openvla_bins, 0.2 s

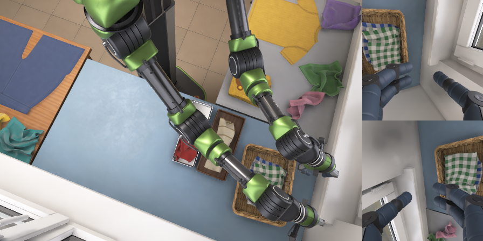R 416 325 797, 45 36 82, -81 -20 54, 31, tips 0 -25 145, 12 23 147, -12 24 146. L 479 183 826, 41 44 80, 82 21 -53, 31, tips 0 25 145, 12 -23 146, -12 -23 147. Base. Camera 1268, 1 -23 -97

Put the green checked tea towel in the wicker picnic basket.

111 118 133 126 128 128 79 128 125 128 128 131 128 128 131 128 120 118 133 126 126 127 79 128 131 128 128 125 128 128 125 128 128 128 128
